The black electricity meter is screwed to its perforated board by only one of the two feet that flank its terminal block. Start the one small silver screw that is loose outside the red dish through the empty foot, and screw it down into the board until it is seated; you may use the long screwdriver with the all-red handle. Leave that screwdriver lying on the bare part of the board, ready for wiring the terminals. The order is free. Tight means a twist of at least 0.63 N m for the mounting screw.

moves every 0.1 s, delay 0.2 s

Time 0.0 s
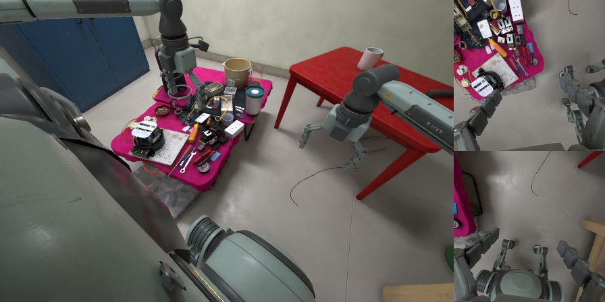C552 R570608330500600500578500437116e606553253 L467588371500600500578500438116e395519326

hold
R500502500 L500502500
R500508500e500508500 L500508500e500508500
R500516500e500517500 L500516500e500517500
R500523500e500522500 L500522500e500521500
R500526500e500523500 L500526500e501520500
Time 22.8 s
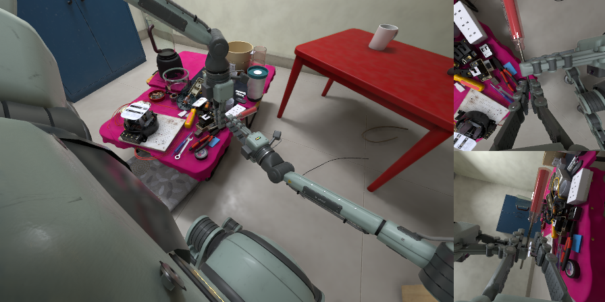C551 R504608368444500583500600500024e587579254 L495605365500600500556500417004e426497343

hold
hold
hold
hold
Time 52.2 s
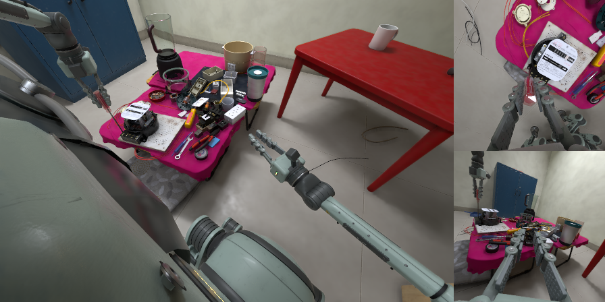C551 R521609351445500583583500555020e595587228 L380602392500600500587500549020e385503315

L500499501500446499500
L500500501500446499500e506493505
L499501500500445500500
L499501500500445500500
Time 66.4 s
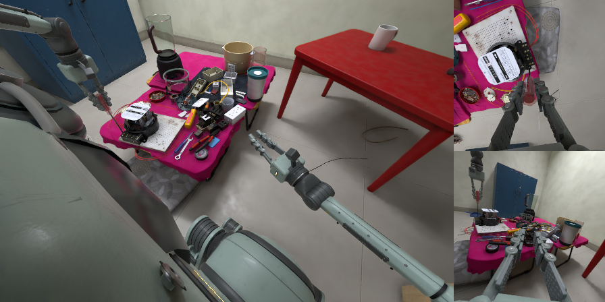C551 R521609351445500583583500555020e594587228 L380604392501600502456502410020e381509313

L502516497499508501500
L502516498498511500500
L501516498498509500500
hold
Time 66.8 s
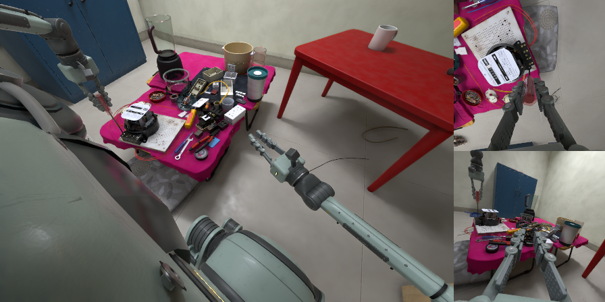C551 R521608352445500583583500555020e594587229 L380604391500600502450502414020e381509313

hold
hold
L501517498499509500500
L501518498499515500500
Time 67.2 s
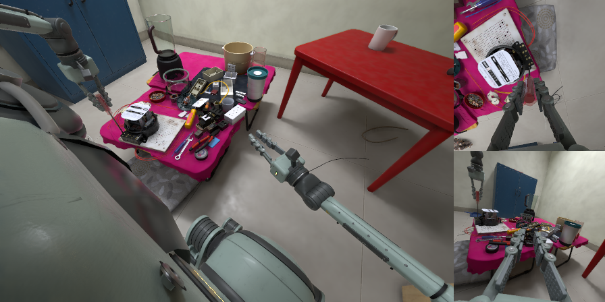C551 R521608352445500583583500555020e594587229 L380604391500600502446502416020e381509313

L501518498499512500500
hold
L502518498
hold
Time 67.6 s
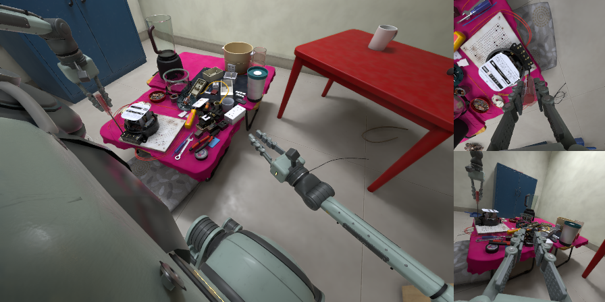C551 R521608352445500583583500555020e594587229 L380604391500600502437502422021e381510313

L502518498498504500500
L501517498498510500500
L501516498499515500500
L502516499499511500500
L502515499
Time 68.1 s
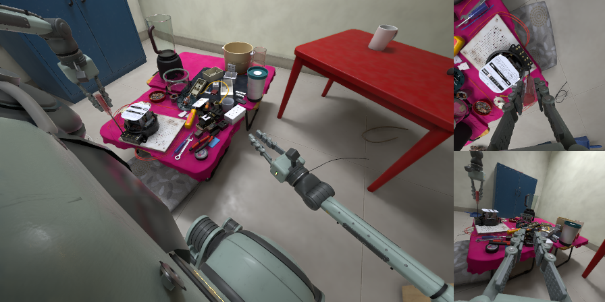C551 R521608352445500583583500555020e594587229 L380604391501600502431502427022e381510313

L501515499499503500500
L501515498
hold
L501514499498501501500
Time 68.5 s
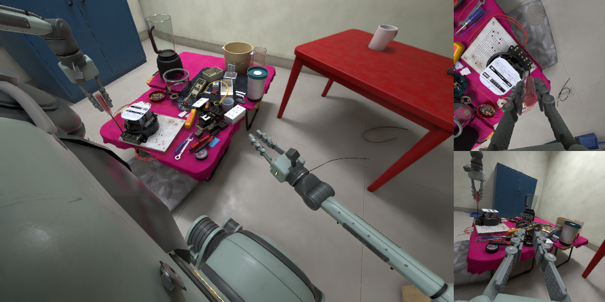C551 R521608352445500583583500555020e594587229 L380604391501600502427502431022e381510312

L501512499498495500500
L500510499499489500500
L500509499499484500500
L500508500499483500500
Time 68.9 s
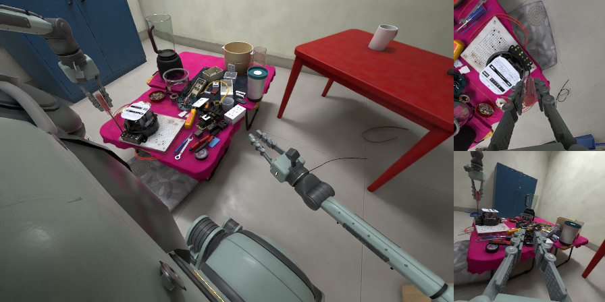C551 R521608351445500583583500555020e594587228 L380604391501600501431501428022e381510313

L500507500499488500500
hold
hold
L500507499500493500500
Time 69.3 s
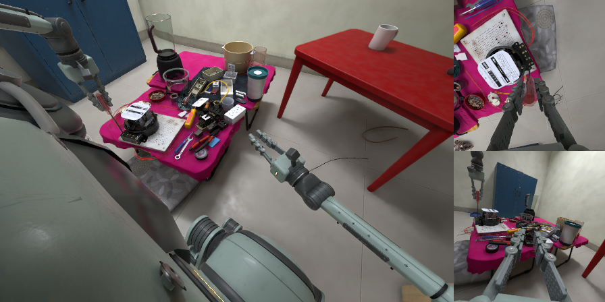C551 R525608351444500583583500556020e600586228 L384603390501600501446501416022e386509311

L500507499499488500500
L499507499499487500500
L500507499500488500500
L500507499500492500500
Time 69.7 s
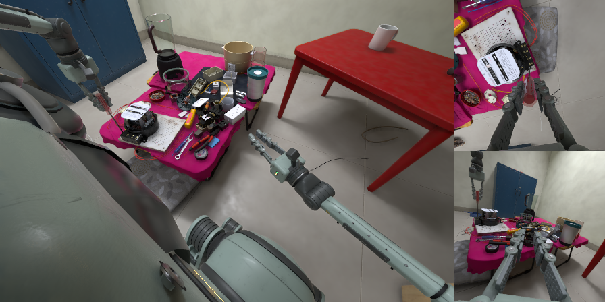C551 R521608351445500583583500555020e594587228 L380604391500600501455501411021e381510313

hold
hold
hold
L501508499499508500500
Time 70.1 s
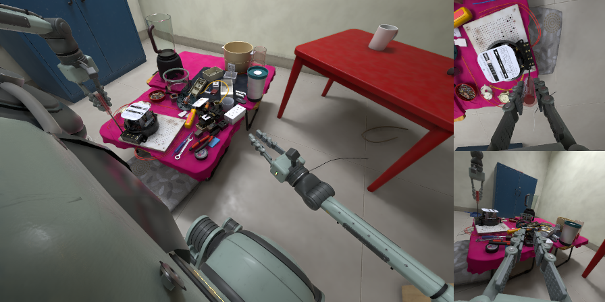C551 R521608351445500583583500555020e594587228 L380604391500600501462501407020e382509313

L501509499499517500500
L501510499500523500500
L501510499500524500500
L501509499499516500500
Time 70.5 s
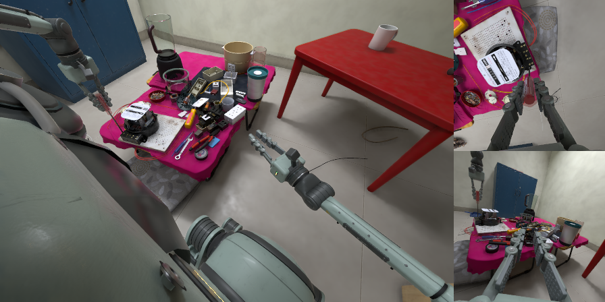C551 R521608351445500583583500555020e594587228 L380604391500600501447501415020e381510313

L500509499499508501500
hold
L500509499
hold
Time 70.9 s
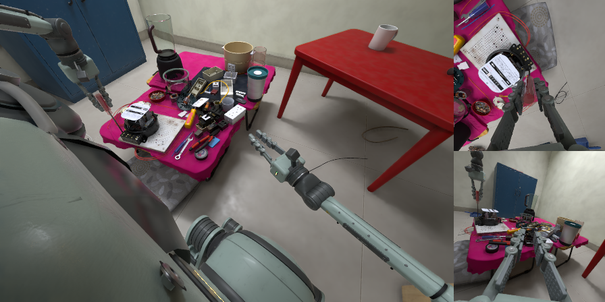C551 R521609351445500583583500555020e594587228 L380604391501600501434501425021e381510313

L500507500499498501500
L500505500499493501500
L499502500499492500500
L498499500500493500500
L499496501500495501500
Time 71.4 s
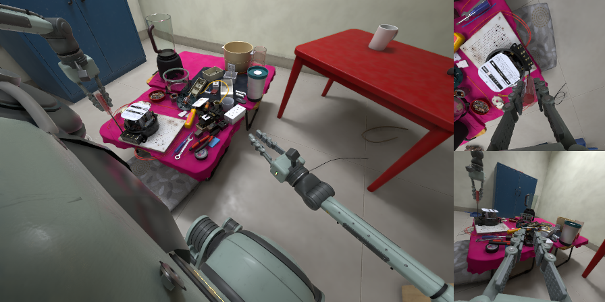C551 R525608350444500583583500556020e600586228 L384603390500600501438501421021e386509311

L499492501
L499488501
L500486500
L500486500
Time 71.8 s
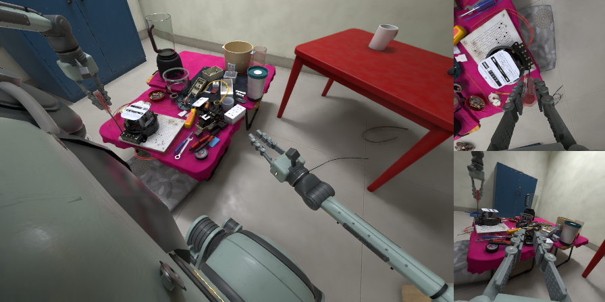C551 R525608350444500583583500556020e600586228 L384602390500600500444500417020e386509310

L500488500500500499500
L500493500
L499497500
hold
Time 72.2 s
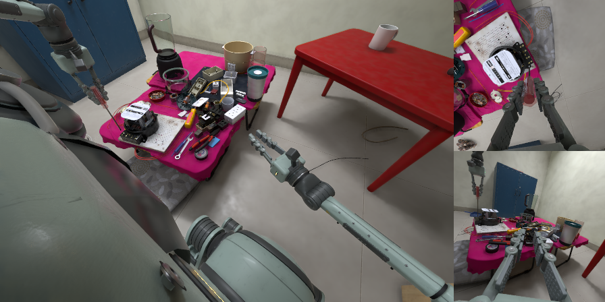C551 R525608350444500583583500556020e600586228 L384596390500600501444501417020e386507309

L500500500
hold
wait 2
Le503494503
hold
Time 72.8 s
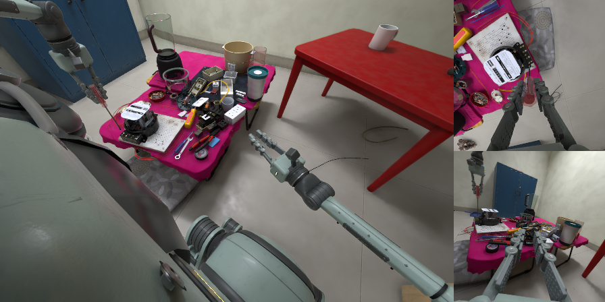C551 R525608350444500583583500556020e600586228 L384595390501600501444501417020e386507309

Le504492504
L502498499500498500500
R500500500 L505496495500495500500
L510493488500490500500
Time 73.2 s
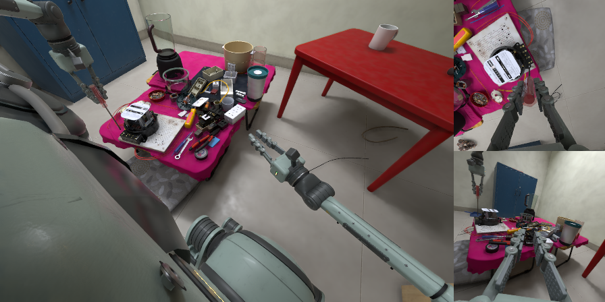C551 R525608350444500583583500556020e600586228 L384595390501600500444501417020e387504310

L517490481500484500500e500478487
L523488477500478500500e502473485
L530488476500473499500
L535492478499469499500
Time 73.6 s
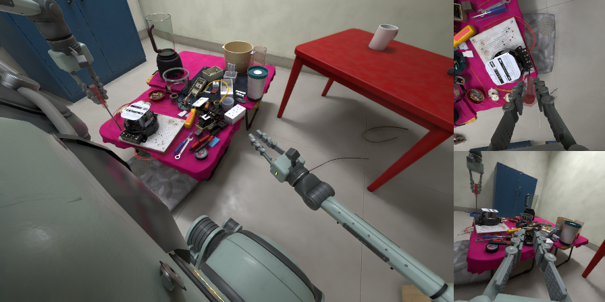C551 R525608350444500583583500556020e600586228 L389593385500600501457501410020e387498306

L539496480499467499500
L540501484500467499500
L539503486501467498500
L533508490504470495500e507488499
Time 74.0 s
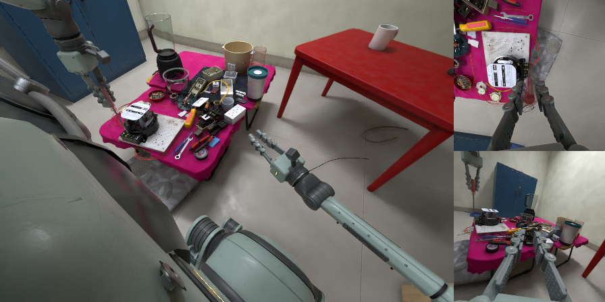C551 R525608350444500583583500556020e600586228 L403589375500600501501501400020e389487301

L525514495510475492500e504489495
L517520500515479490500
L511524504520484487500e501494494
L506523506520488487500
